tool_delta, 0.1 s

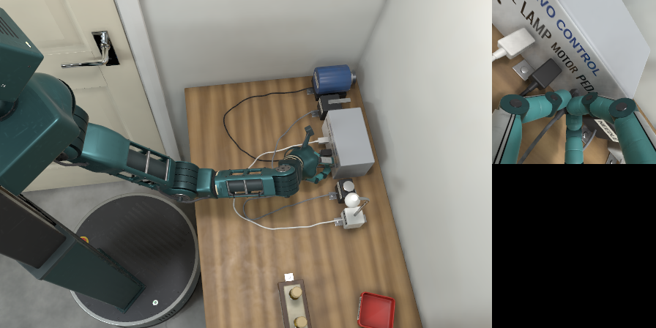R 272 1193 497, 76 62 20, 42 -23 -88, 1, tips 0 -13 150, 0 0 144, -11 6 151. Base. Camera 1255, 3 92 38, 100 -3 0

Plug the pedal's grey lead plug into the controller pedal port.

R498499501500501500514t500522486i484491487m529483476 B500500500
